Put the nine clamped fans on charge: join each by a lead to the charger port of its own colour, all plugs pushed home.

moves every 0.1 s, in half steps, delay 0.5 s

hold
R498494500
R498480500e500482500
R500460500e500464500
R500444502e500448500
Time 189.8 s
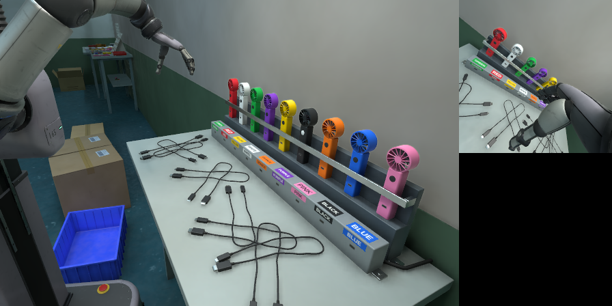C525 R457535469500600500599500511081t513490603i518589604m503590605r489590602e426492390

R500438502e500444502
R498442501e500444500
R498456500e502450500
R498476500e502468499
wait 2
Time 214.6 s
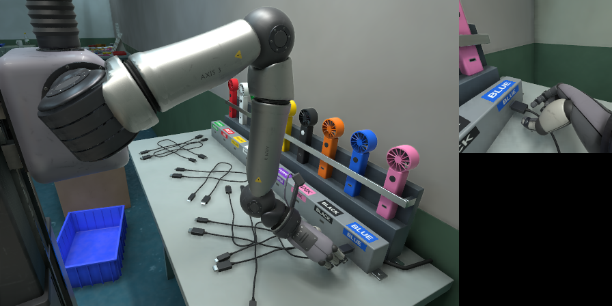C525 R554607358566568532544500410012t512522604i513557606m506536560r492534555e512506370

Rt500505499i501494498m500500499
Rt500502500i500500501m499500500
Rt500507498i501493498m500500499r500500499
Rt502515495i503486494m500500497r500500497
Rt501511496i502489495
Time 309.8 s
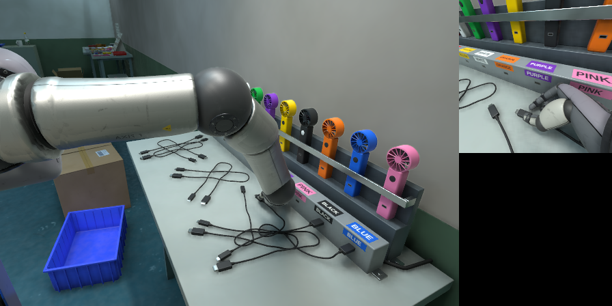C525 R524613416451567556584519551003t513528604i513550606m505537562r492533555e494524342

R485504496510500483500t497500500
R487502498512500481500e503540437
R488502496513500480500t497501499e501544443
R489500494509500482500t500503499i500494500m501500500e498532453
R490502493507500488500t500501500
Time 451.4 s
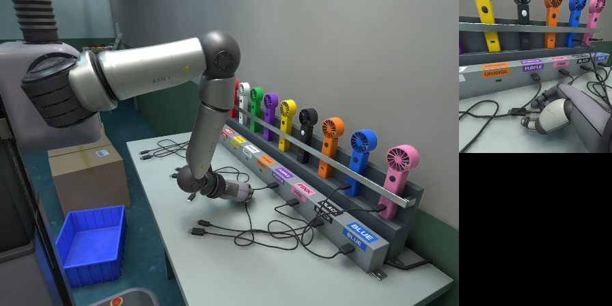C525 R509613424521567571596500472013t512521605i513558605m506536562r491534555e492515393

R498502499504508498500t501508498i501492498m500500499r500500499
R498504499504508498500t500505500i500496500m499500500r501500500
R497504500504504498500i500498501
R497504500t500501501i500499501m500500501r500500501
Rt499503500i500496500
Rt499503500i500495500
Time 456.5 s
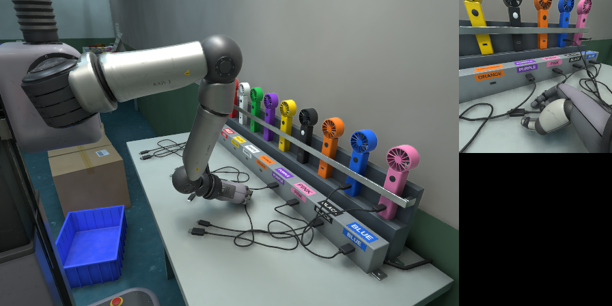C525 R509613423527564572594500465013t513521605i513557605m505536562r491534555e493517391

R499502504t501509498i501493499m500500499r500500499
R498504503t500505500i500496500m500500501r500500501
Rt500504500i500497500m500500501
R499502502502498501500i500498501m500500501
R499502502t499502500i500497500
Rt499503500i500496500
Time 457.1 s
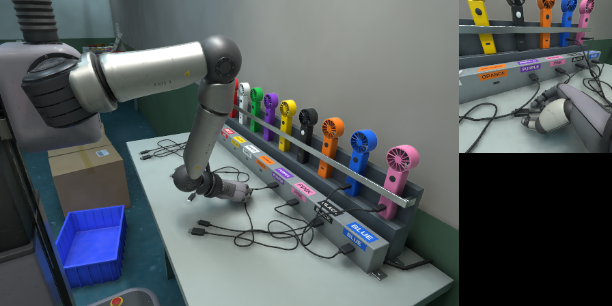C525 R509613424527564571593500465008t513525604i513555605m505536562r491534555e493517392

Rt499504500i499500500
Rt499500500i500499500
Rt500507498i501491498m500500499r500500499
Rt500509497i502489497m500500497r500500497
Rt500511496i502488496
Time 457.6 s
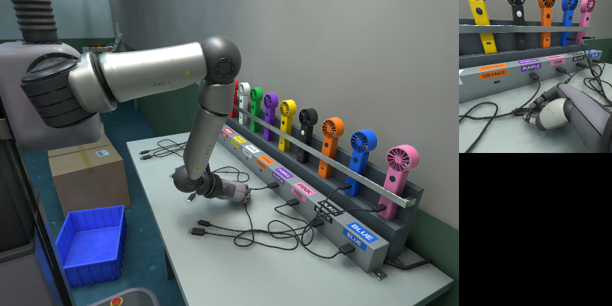C525 R509613424526564572594500465001t513530605i513551606m505536563r491534556e493517392

Rt500512496i502488496m500500497
Rt500513496i502487495m500500497r501500498
Rt501514495r501500498
Rt501515494i503485494m500500497r500500498
R499502502500502500500
Rt501517494i503483493m500500497r500500498
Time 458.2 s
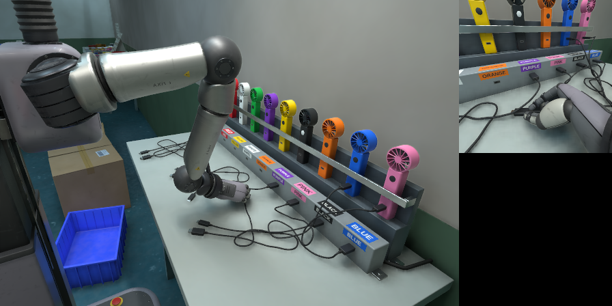C525 R509614424526564572594500465000t513531604i513548605m505537560r491534554e493517392

hold
hold
Rm500501498r500501498
hold
hold
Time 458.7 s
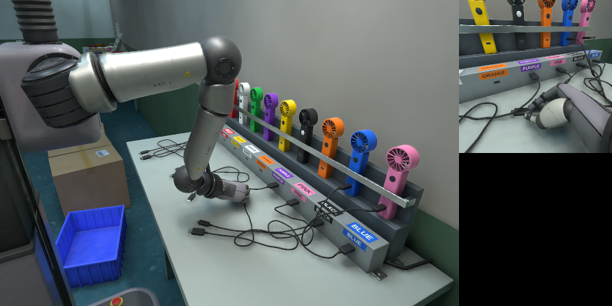C525 R509614424527564572594500465000t514532604i516548605m505537556r491534551e493517392

R499500502r500500498
R499498502500498500500t501508496i498489495m500500502r500499501
R500496503500490500500t500496500i497500499m500500505r500499504
R500496503500482500500t500485502i496512501m500498507
R500496503500484500500t501486502i498514502m500499507r500500505
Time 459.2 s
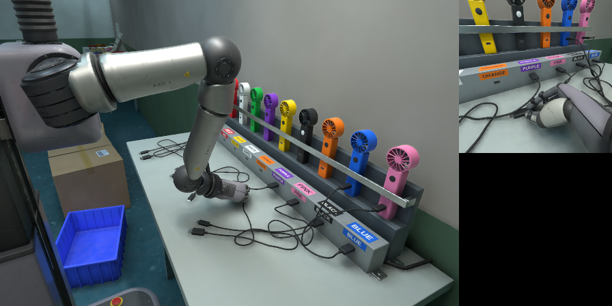C525 R509614424527564572594500465000t513534604i518547605m505538553r491535549e493517392

Rt500489501i497512501r500500504
Rt500495500i498505500
hold
hold
hold
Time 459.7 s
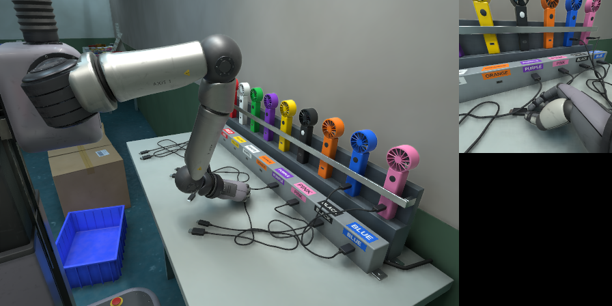C525 R509613424522564574596500472006t512526604i514553605m505536560r491534553e493516391

hold
R501502506500506500500t500501500i500499500
R502504511498512499500t501506499i501495499r500500499
Rt500504500i500496500r500499500
R500504507t500504500i500495500
R498502503500502500500t500503500
Rt499503500i500495500
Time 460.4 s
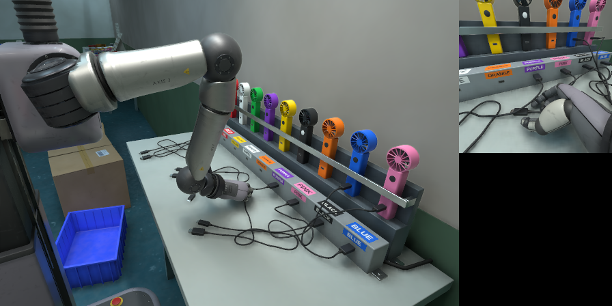C525 R509613424521564574596500472013t512521604i512558605m506536562r491534556e493516391

Rt499504500i500495500
Rt499504500i500494500
Rt499504500i501494500
Rt499505500i501493499
Rt500507498i502491497
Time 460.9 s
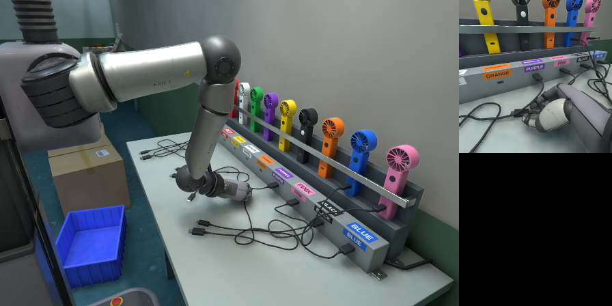C525 R509613425525564573595500468005t513526604i513553606m506536562r491533556e493517392

Rt500510497i502488496m500500498r500501498
Rt500511497i502487496m500500497r500500497
Rt500512496i502487495
Rt500513496i502486495m500500497r500500498
Rt500514495i502485494m500500497r500500498
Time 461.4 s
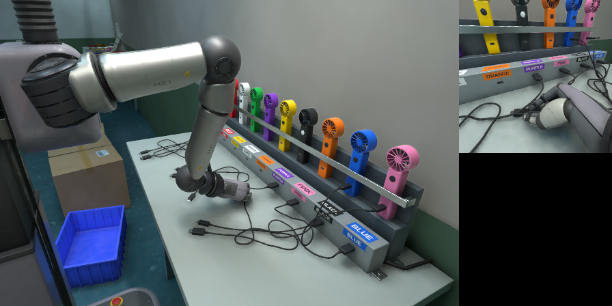C525 R509613425525564573595500467000t514529605i513548606m506536562r491533556e493517392

Rt500516495i502484494r500500498
Rt500517494i503483493m500500497r500500498
Rt501514495i503486494m500500499
R499500502t500505497i501496497m500500502r500500501
R499498502t499495499i499508499m500500505r500500504
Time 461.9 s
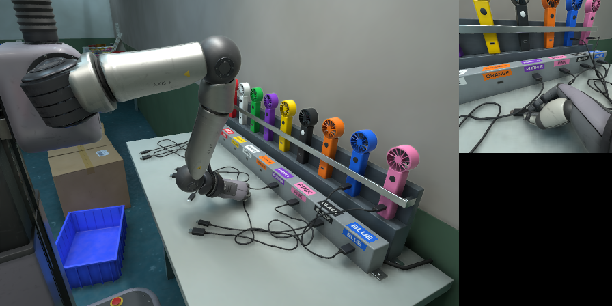C525 R509614425525564573595500468000t514530605i513546606m506537558r491534552e493517392

R499496502t499491500i498512500m500500505r500500505
R500496503500494500500t499490500i498512500m500500504r500500504
R500496503497486500500t499494500i498508500
R502498507496474502500i499502500
R504498508494464501500
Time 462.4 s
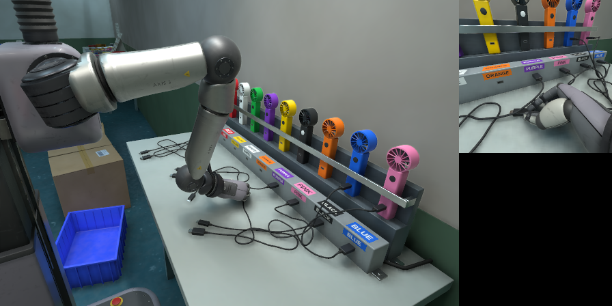C525 R509614426525564573595500468001t514529604i514548605m506536558r491533552e493517392

R506498512494458501500
R506498512493456500500
R504498508493462500500
hold
hold
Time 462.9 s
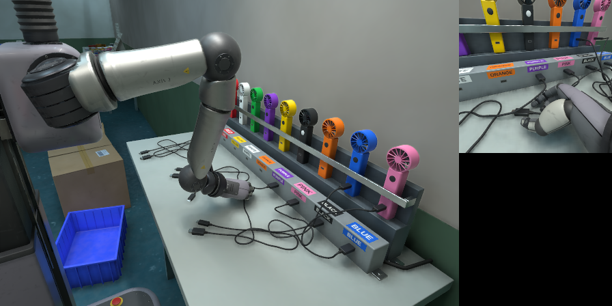C525 R510613426515566574598500479014t512520604i512559605m506536562r491533556e493515392

Ri500499500
hold
hold
R498500503500496500500t500501500i500498500
R498502503502492501500t501506499i501493498m500500499r500500498
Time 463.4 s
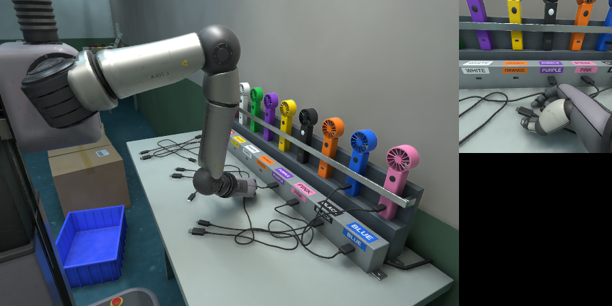C525 R510613428499568573600500502015t512520604i512558605m506536562r491533556e492512391

R498504503t500504500i500495500m500500501r501500500e500504503
R499506502t500504500i500496500e500506507
Rr500500501e500504507
Rt499503500i500496500
Rt499503500
Rt499504500i500496500
Rt499504500i501495500
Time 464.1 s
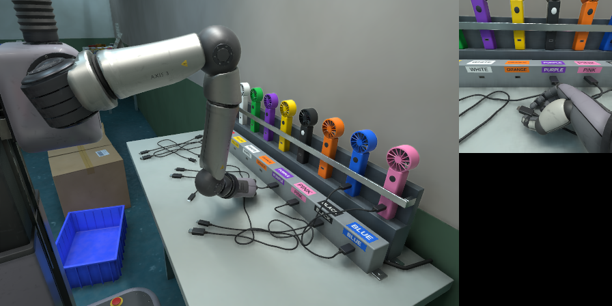C525 R510614428496568574600500506008t513524604i513552605m506536562r492533555e492513391

R496502502t499504500i501495500
Rt499505499i501494498m500500499
R498500503t500512496i502487495m500500498r500500498
Rt501519493i503481492m500500497
Ri503481492r500500497
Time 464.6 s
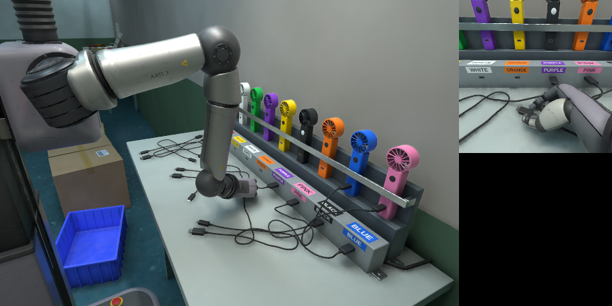C525 R510613428496568574600500506004t514526605i513550606m506536563r491533556e492513391

Rt500516495i502484494m500500497
Rt501517494i503483493r500500498
Rt501516495i503484494m500500497r500500498
Rt501517494i503483493r500500498
R490492500500506500500t500513496i502487495m500500497r500500498
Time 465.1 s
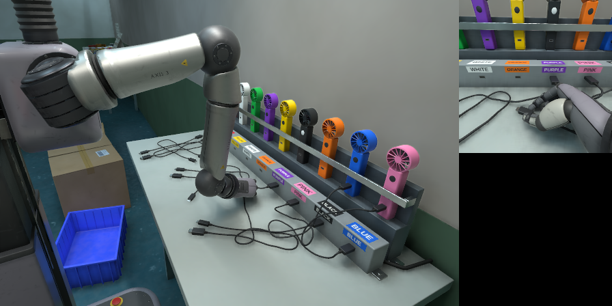C525 R510614428496568573600500506002t514528604i513548605m506536560r491534553e492513391

R472480497500518500500t500511497i502488496r500500498
R466448495500534500500t500510497i502490496m500500498r500501498
R475408493498548499500t500509497i501491497m500500498r500501498
R503386492498560499500m500501498
R540392490497566500500t501511497i502489496r500501499
R571414489499572502500t501513496i502487495r500501499
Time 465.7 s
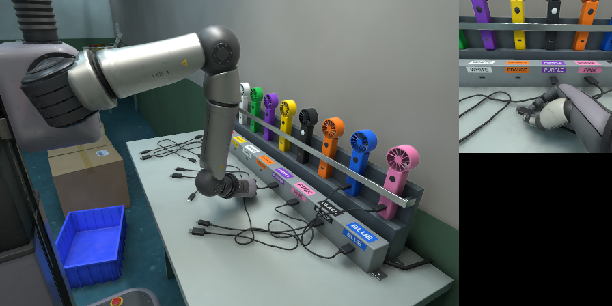C525 R509613428497568573600500504002t513528605i513548606m506537556r491534550e492512392

R592436487500576500500t502514495i503485494
R600452493500578500500t501513496i502487495r500501499
R603462500500578500500t502511497i502489496m500500499
R596472512500572500500t502512496i502487495
R583482523500564500500t502514496i502486495
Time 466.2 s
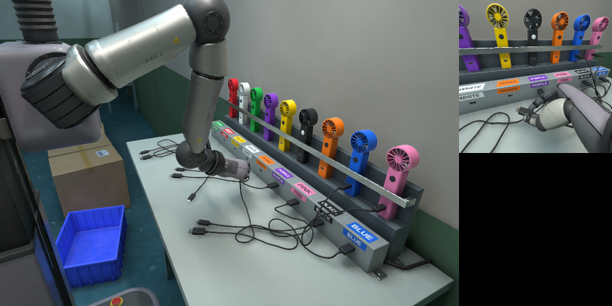C525 R511595426524569569594500466003t512528605i513548606m506538553r491535548e484493391

R565492527500552500500t502516495i502484494
R547496523500538500500t501511497i501489496
R530500517500526500500t501509498i501491497
R514500508m500500501e498514516
hold
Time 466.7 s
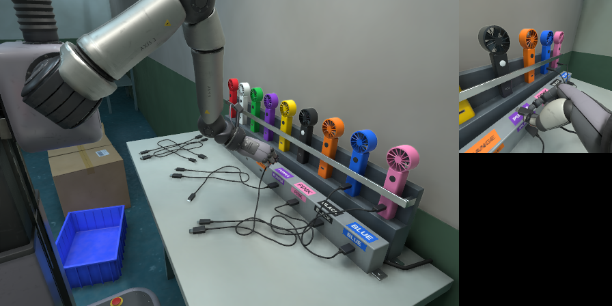C525 R533586425556569546563500423002t512528605i514548606m506538553r491536547e480491397

hold
hold
hold
R500496500503506500500
R502494501504510498500
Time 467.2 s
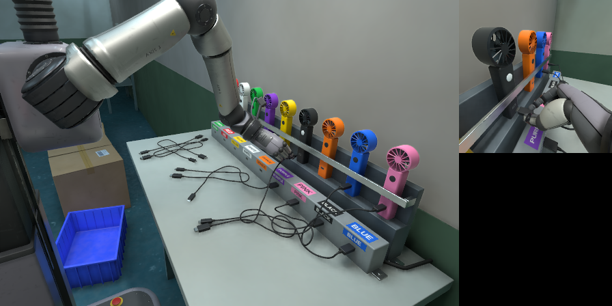C525 R542586428565569532544500410003t512528605i513548606m506538553r491536547e480495402

R503496502
R505498504
R505498504
hold
R503498502
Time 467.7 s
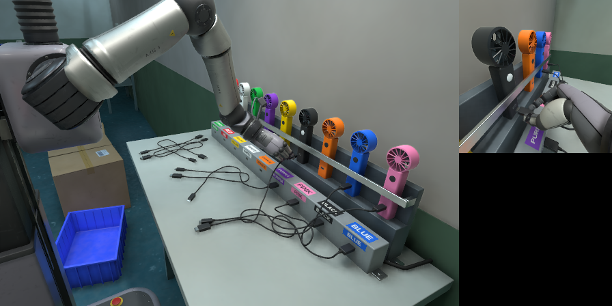C525 R542585428566568532543501409003t512528605i513548606m506538553r491536547e480495402

R503498502
R503498502
R503498502
Rt503511496i502489496
Rt503513496i502487496
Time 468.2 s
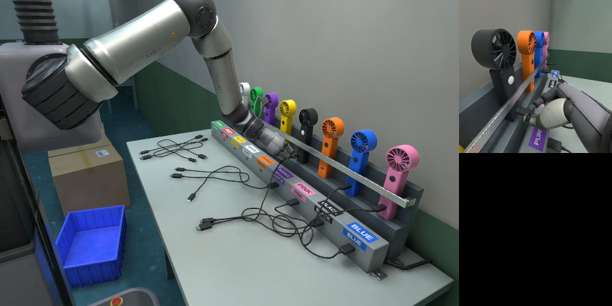C525 R543585429567568530540502408003t512528605i513548606m506538553r491536547e480496402

Rt503515495i502486495
Rt503516495i503484494
Rt504517494i504482493
Rt504518493i504481492m500500499
R499498502500502500500i500480491
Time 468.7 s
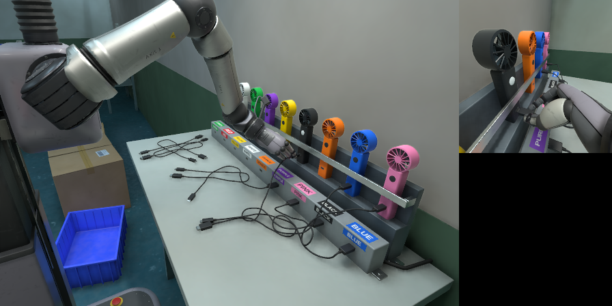C525 R544585429567568530540502408002t512528605i513549606m506538553r491536547e480496402

R494500501500504500500t502510496i497490495
R491498498500506500500
Rt504498503i499502502m499499510r500498509
hold
Rt505500502
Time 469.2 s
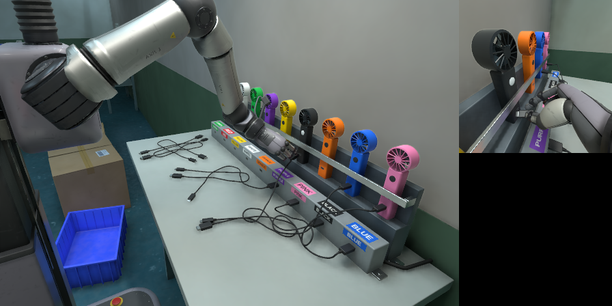C525 R544585429567568530540502408000t511537602i517540604m506538553r491536547e480496402

Rt504502499i500497499r500500502
R497500500495498496500t503500499i500499499
R494500501490494493500t502494500i499506500
R492504501482490487500t503489500i499513500
R489506502474488481500t502489500i499514500
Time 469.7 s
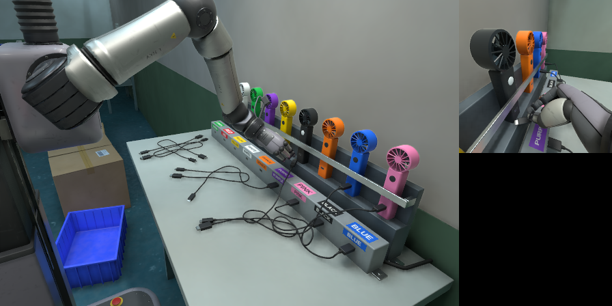C525 R543585429568568528537502407000t509534604i514543605m505536561r491534554e480496403

R489508502472486474500i499510500
R489508502473484469500
R487508500475484466500
R487508500478484466500e490544540
R487508500483484467500e502546524
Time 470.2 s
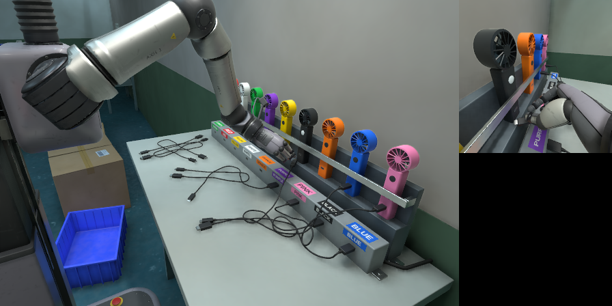C525 R543585429570566527540494409003t512527604i513550605m505537562r491534555e479498406

R489508502487486470500e512542507
R492506501493490477500e517538498
R493504500496494482500
R496500499498496489500e511520496
hold
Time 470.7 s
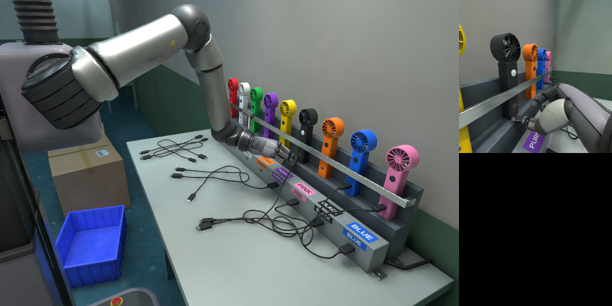C525 R541587429581554524546468417012t513522604i513557605m505537562r491534555e476506415

R497498500
hold
hold
R500500500504498505500
R502500497508496509500
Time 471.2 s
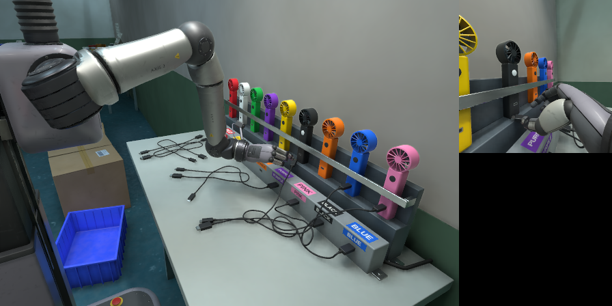C525 R540588429586543527545457422013t513521604i513557605m505537562r491534555e479512415

R505502494518494516500
R506502492524490521500
R506504492527488523500
R506502492529486522500
R506504489530486520500
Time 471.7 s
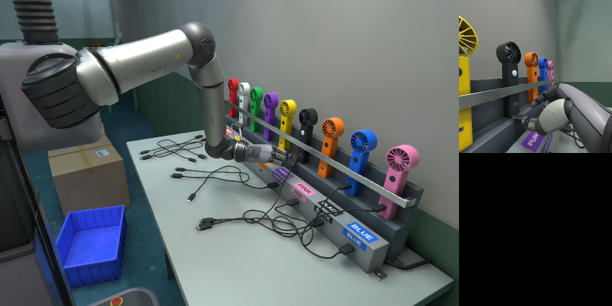C525 R540588429585544528547459422013t513521604i513557605m505537562r491534555e480511414

R506504489530484517500
R507506490531484516500
R506506492529484512500
R504510495521490509500
R503512500
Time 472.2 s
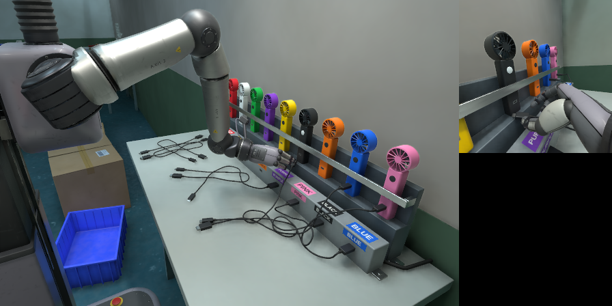C525 R541589428575549544558482421013t513521604i513557605m505537562r491534555e483505406

R502514504
R502512504
R500508503
hold
hold
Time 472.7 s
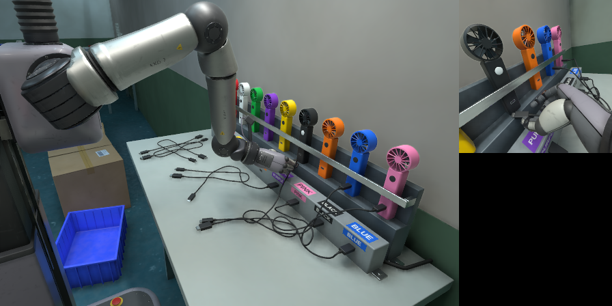C525 R542591427566546559566502425013t513521604i513557605m505537562r491534555e486503398

hold
R499500502t500502500i500498500
R499502502500500497500t500503500i500497500
R499504502500502497500t500502500i500498500
Rt500503500i500496500
R498502503500502497500t500503500i500496500
Ri500496500
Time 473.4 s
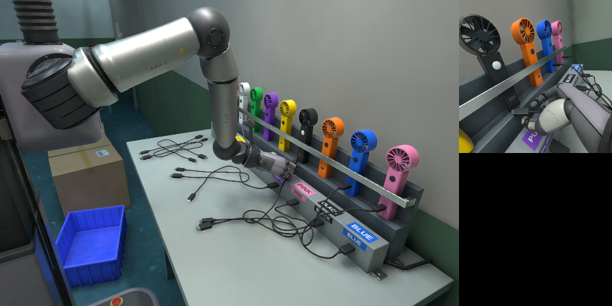C525 R543593427566546559566502425013t513522604i513557605m505537562r491534555e487505398

Rt500503500i500496500
R499498502i501496500
Rt500503500i501495500
Rt500499500i500499500
Rt500504499i500495498m500500499
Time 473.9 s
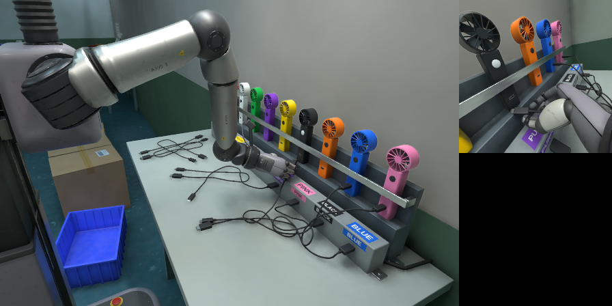C525 R543594427567545559565501424006t513526604i513552605m505537562r491534555e487507399

Rt500507498i501493497m500500497r500500497
Ri501493498
Rm500500497
Rt501505499i501495499m500500497r500500498
Rr500500498
